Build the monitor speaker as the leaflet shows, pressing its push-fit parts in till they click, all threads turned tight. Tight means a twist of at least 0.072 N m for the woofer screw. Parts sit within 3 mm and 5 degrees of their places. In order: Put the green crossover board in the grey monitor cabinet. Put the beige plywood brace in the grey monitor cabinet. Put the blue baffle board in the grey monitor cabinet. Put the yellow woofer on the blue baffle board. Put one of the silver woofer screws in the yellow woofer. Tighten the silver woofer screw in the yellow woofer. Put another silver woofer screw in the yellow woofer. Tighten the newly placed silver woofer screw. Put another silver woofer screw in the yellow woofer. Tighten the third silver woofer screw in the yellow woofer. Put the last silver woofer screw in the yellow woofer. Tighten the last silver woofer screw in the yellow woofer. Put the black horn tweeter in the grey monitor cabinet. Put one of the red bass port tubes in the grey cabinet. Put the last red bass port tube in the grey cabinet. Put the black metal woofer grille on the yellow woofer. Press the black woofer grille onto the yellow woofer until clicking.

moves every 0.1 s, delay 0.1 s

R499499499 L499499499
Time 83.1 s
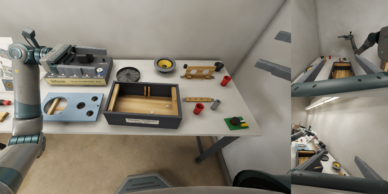C552 R592553335430507571568477570128e635626255 L460571345600507498499487401128e388624285

R499497499 L499497499
R499492499e500493501 L499492499e500493501
R499484498e500485500 L500485498e501485500
R499476498e500477500 L500476498e501477500
R499469498e502470501 L499469498e500471502
R499465498e504467503 L499465499e500468503
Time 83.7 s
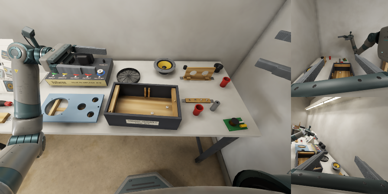C552 R591553335430507571568477570128e635626255 L460571345600507498499487401128e388624285

R500466499e503468502 L499466499e500469503
R500468499e501470502 L499469499e500470502
R500470499e500472501 L499471499e500471501
R499471499e500472501 L499471499e500472500
R499471499e500472500 L499471499e500472500
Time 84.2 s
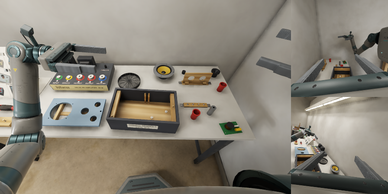C552 R592551335430507571568477570128e636625255 L460570345600507498499487401128e387623286

R499471499e500472500 L500470498e501471501
R499470498e500471500 L500470498e501471501
R499470498e500471501 L500470498e501471500
R499471498e499472500 L499472499e501472500
R499473499e497474500 L499474499e501473499
